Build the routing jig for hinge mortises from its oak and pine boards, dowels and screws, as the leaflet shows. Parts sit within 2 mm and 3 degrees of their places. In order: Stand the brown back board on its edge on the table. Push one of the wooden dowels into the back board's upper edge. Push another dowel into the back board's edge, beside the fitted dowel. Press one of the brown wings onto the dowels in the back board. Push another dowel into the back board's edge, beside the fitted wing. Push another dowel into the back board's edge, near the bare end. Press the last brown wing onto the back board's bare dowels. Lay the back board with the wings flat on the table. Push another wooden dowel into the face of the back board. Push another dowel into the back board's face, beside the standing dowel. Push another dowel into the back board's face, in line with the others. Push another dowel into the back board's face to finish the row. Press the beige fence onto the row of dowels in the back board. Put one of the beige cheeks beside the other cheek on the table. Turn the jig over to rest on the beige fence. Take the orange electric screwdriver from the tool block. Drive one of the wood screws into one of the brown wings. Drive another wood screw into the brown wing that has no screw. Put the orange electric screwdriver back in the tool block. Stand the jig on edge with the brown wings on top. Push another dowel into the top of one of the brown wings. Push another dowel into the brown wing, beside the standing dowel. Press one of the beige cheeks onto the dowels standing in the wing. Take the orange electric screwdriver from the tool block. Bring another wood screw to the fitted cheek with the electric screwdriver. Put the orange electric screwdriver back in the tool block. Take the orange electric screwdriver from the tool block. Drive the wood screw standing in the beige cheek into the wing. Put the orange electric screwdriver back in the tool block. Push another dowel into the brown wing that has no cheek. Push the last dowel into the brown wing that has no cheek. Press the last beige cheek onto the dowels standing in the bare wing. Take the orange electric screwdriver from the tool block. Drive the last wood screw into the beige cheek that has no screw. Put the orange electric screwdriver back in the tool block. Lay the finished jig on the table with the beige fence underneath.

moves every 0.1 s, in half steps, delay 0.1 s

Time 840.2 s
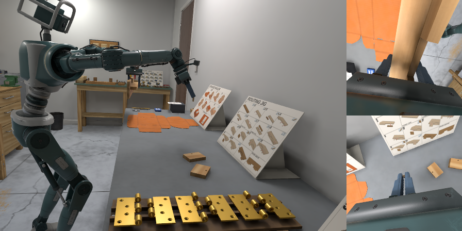C512 R526536531550586501502500400006e437499488 L431543659500600501401500490058e356488657

B492498496
B491497495
B491497494
B490497493
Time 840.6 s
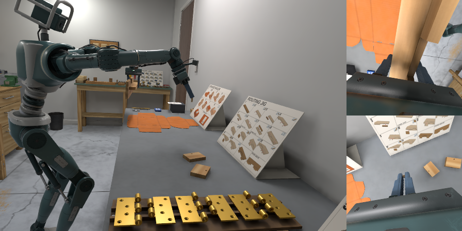C512 R524536525550586501501500400006e434499483 L430543655500600501400500491058e355488654

B490497494
B490496494
B490496494
B490497494
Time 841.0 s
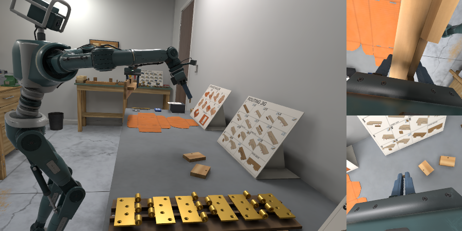C512 R521536518550586500499500400006e431499477 L430543649500600501400500493058e355488649

B491497494
B492498495
B493498495
B494498496
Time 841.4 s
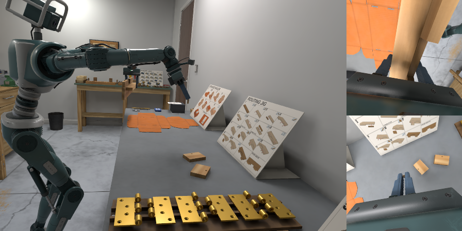C512 R518536511550586499497500400006e427499472 L429543643500600501400500495058e354488645

B495498497
B496498498
B497499498
hold
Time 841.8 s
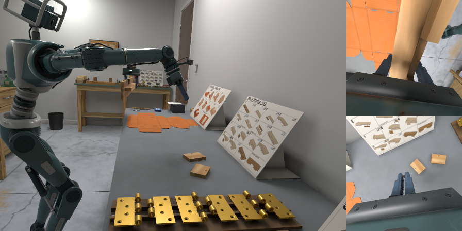C512 R516536507550586498496500400006e425499469 L429543640500600501400500496058e354488643

hold
B499500499
B498499499
hold
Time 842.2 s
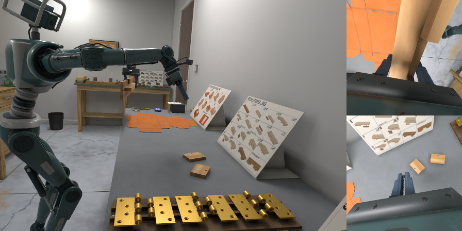C512 R516536506550586498496500400006e424499468 L429543640500600501400500496058e354488642

B500498499
B501497498
B501495497
B501494496
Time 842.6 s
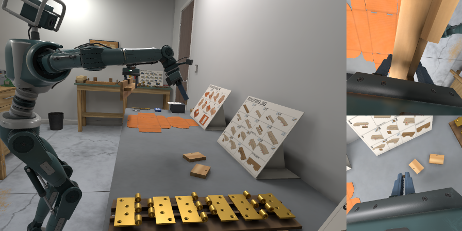C512 R516536504550586498496500400006e425499467 L430543639500600501400500496058e354488642

B500493495
B501492494
B501491494
B501490494
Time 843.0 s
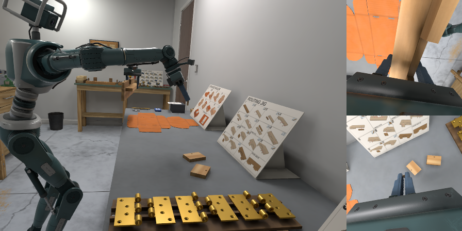C512 R517536500550586497494500400006e425499463 L432543635500600501400500498058e358488639

B501489494
B501489493
B501490493
B501490493
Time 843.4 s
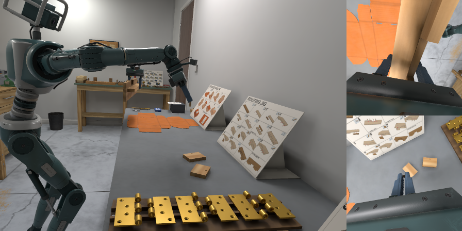C512 R519536492550586496492500400006e427499458 L438543629500600501400500500058e362488635

B501490494
B501491495
B501492495
B501493495
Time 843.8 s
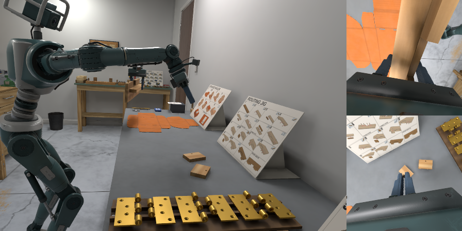C512 R521536486550586496491500400006e428499453 L442543625500600501400500501058e367488631

B501495496
B501496498
B500498499
hold
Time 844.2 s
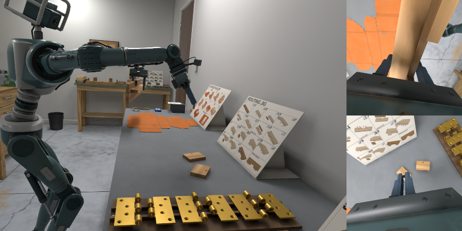C512 R522536482550586495489500401006e429499450 L445543621500600501400500503058e370488629

B500499499
B501497498
B501496497
B501495497
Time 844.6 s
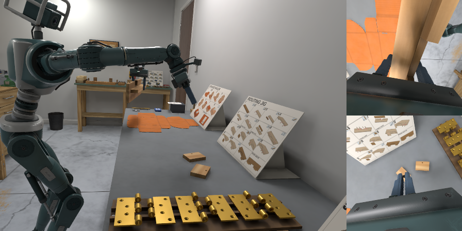C512 R522536481550586495489500401006e429499449 L445543620500600501400500503058e370488628

B500493496
B501492495
B501491494
B501491494
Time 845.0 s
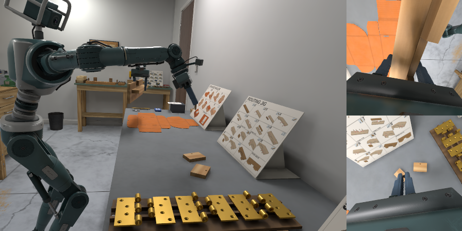C512 R524536476550586494488500401006e430499446 L448543617500600501400500504058e373488626

B501490494
B501489493
B501489493
B501490493
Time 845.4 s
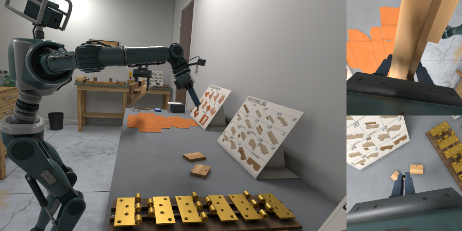C512 R525536470550586493486500401006e431499441 L452543611500600501400500506058e378488622

B501490494
B501491494
B501492495
B501493496
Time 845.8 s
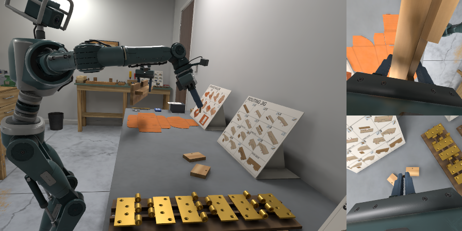C512 R527536463550586492484500401006e432499436 L456543606500600501400500508058e382488617

B501494497
B501496497
B500498498
hold
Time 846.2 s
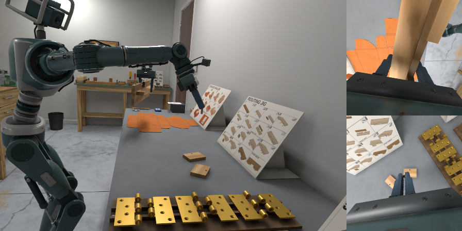C512 R528536458550586492483500401006e432499433 L459543602500600501400500509058e385488615

B500499499
B501497498
B501496498
B501495497
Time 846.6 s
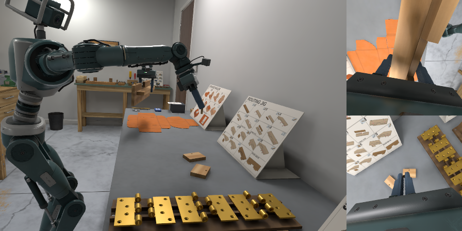C512 R528536457550586491483500402006e432499432 L459543602500600501400500509058e385488614

B500493496
B501492495
B501491494
B501490493
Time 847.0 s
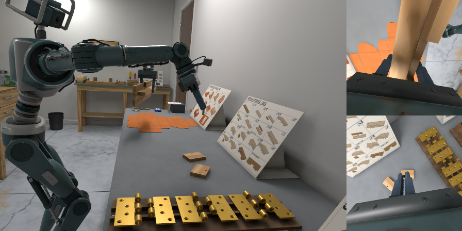C512 R529536453550586491482500402006e433499429 L462543598500600501401500510058e388488612

B501490493
B501490494
B501490494
B501489494
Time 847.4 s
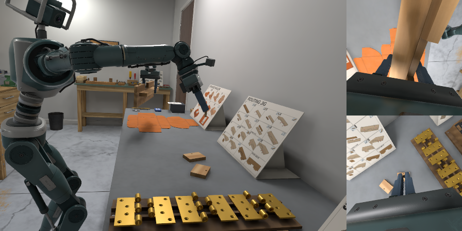C512 R530536446549586490480500402006e433499424 L466543592500600501401500512058e392488607

B501490493
B501491494
B501492495
B501493496
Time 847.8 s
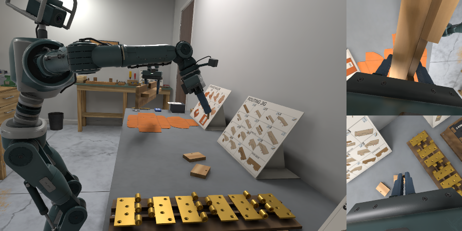C512 R531536439549586489478500402006e434499419 L470543586500600501401500514058e396488603

B501494496
B501496497
B500497498
hold
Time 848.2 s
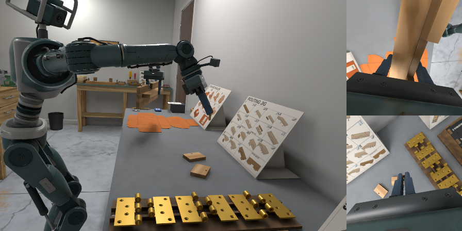C512 R531536435549586489477500403006e435499415 L472543583500600501401500515058e399488600

hold
B501498499
B501496497
B501494496
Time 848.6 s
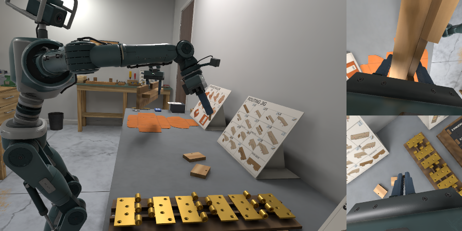C512 R531536434549586488477500403006e435499415 L472543582500600501401500516058e399488600

B501493496
B501492495
B501491494
B501491494
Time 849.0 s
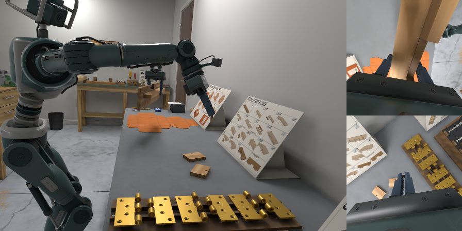C512 R532536430549586488476500403006e435499411 L474543579500600501401500517058e402488597

B501490494
B501490493
B501490493
B501490493
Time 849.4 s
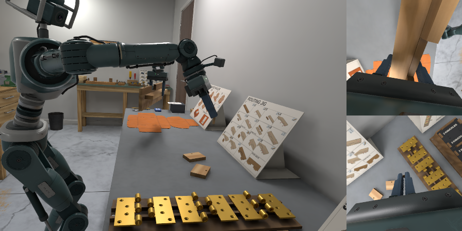C512 R533536422549586487474500404006e435499406 L478543572500600501402500519058e406488592

B501490494
B501490494
B501491495
B501493496
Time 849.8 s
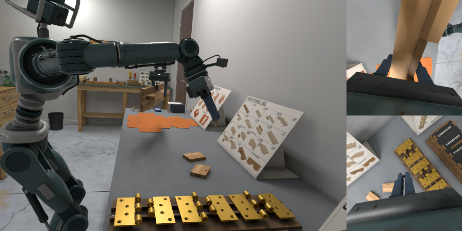C512 R533536415548586486472500404006e435499401 L482543566500600501402500520058e409488587

B501495496
B501496497
B500497498
hold
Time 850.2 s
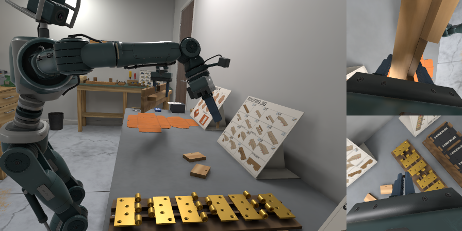C512 R534536411548586485471500404006e436499398 L484543563500600501402500522058e412488584

hold
B500498499
B501496498
B501494496
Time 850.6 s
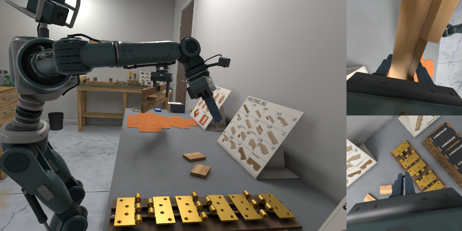C512 R533536410548586485470500404006e436499397 L484543562500600501402500522058e412488584

B501493496
B501492495
B501492494
B501491494
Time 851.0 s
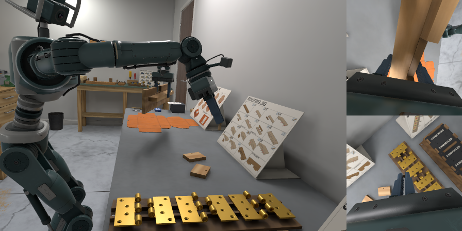C512 R534536406548586485469500405006e436499394 L486543558500600501403500523058e414488581

B501490494
B501489494
B501489493
B501490493
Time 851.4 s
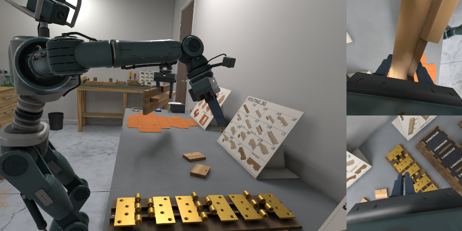C512 R534536399548586484468500405006e436499389 L489543552500600501403500525058e418488576

B501491493
B501491494
B501491495
B501493496
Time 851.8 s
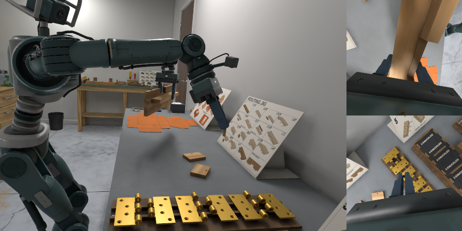C512 R534536392547586483466500406006e436499383 L492543545500600501404500527058e421488571

B501494496
B501496497
B500497498
hold
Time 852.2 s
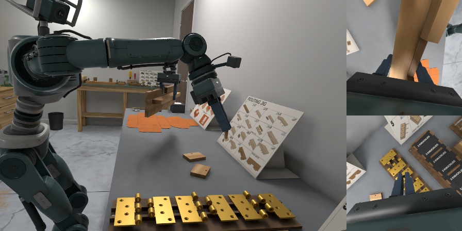C512 R534536387547586482465500406006e436499380 L494543542500600501404500528058e424488568

hold
B501498499
B501496498
B501494496
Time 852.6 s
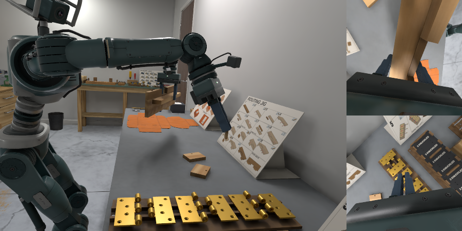C512 R534536386547586482464500407006e436499380 L494543541500600501404500528058e424488567

B500493495
B501492495
B501492495
B501491494
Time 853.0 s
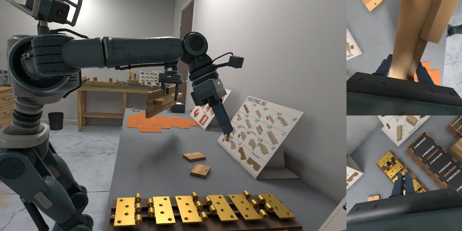C512 R534536382547586482463500407006e436499376 L496543536500600501404500529058e426488564

B501490493
B501489493
B501489493
B501490494
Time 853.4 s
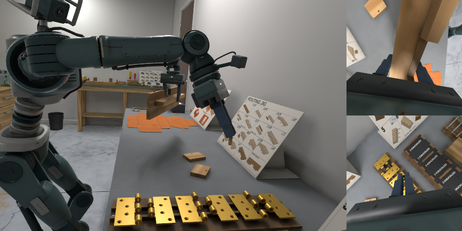C512 R534536374547586481462500408006e435499371 L499543530500600501405500531058e429488559

B502491494
B501491494
B501492495
B501493496
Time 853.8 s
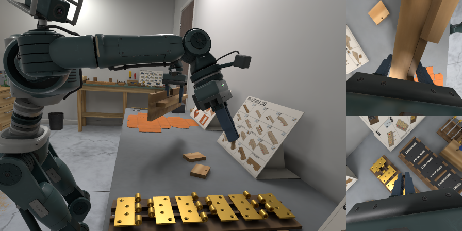C512 R534536368546586480460500408006e435499366 L502543524500600501406500533058e433488554

B501494496
B500495497
hold
hold
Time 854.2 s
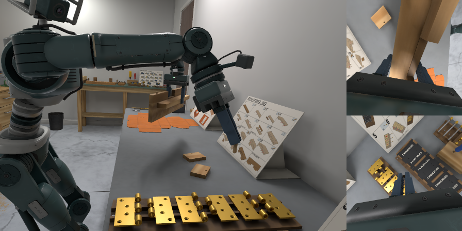C512 R533536363546586479459500409006e435499363 L503543520500600501406500534058e434488551

B501499499
B501498498
B501496497
B500494497
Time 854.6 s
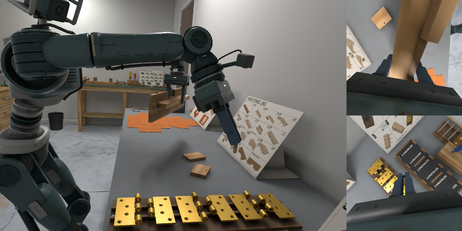C512 R533536363546586479459500409006e435499362 L503543520500600500406500534058e435488550

B500493496
B501492495
B501491494
B501490494
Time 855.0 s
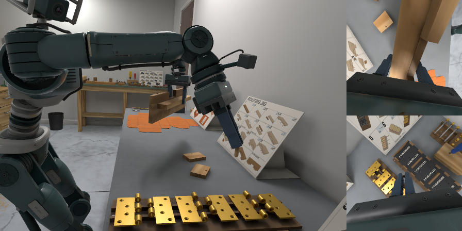C512 R533536358546586479457500409006e434499359 L505543515500600501406500535058e437488547

B501490493
B502490493
B501490493
B501490494
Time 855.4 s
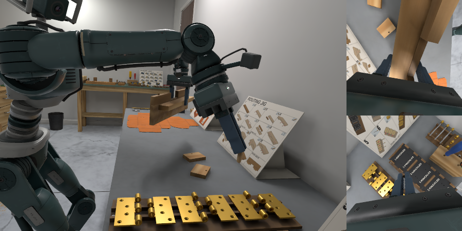C512 R532536351545586478456500410006e434499353 L507543509500600501407500537058e440488541

B501490494
B501491494
B501492495
B501493496
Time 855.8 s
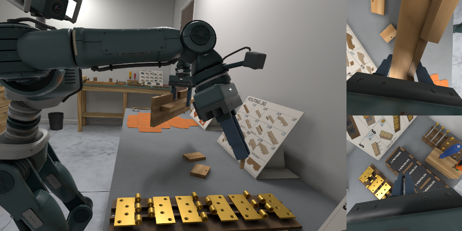C512 R532536344545586477454500411006e433499348 L510543502500600501408500539058e443488536

B501495497
B500496497
hold
hold
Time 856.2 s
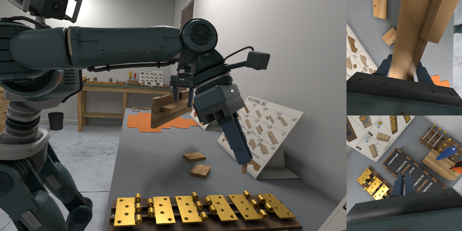C512 R531536340544586477453500412006e432499345 L511543498500600501408500540058e444488533

B501499500
B501497498
B501496497
B500494496
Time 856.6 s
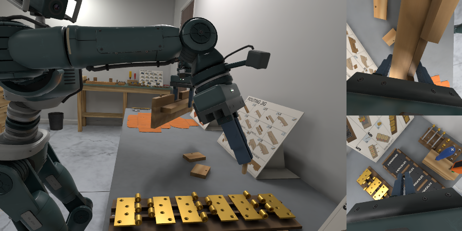C512 R531536339544586476453500412006e433499345 L511543497500600500408500540058e445488532

B501493496
B501492495
B501491494
B501490493
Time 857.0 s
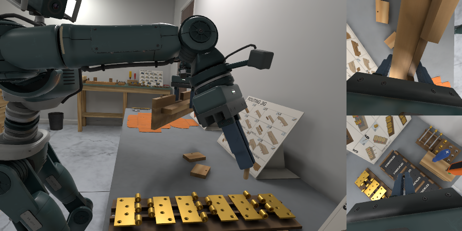C512 R530536334544586476452500412006e432499341 L512543493500600501409500541058e446488529

B501489493
B501489493
B501490494
B501490494
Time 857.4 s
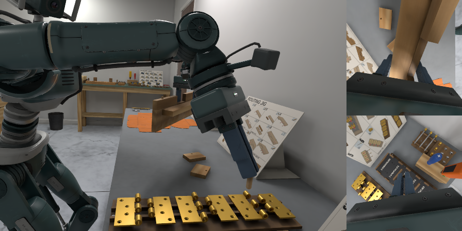C512 R529536327544586475450500413006e431499336 L514543485500600501410500543058e449488523

B501490494
B501491494
B501493495
B501494496
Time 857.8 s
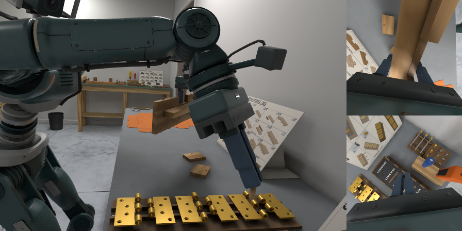C512 R528536320543586474449500414006e430499331 L516543479500600501410500544058e451488518

B501495497
B501496498
hold
B500498498
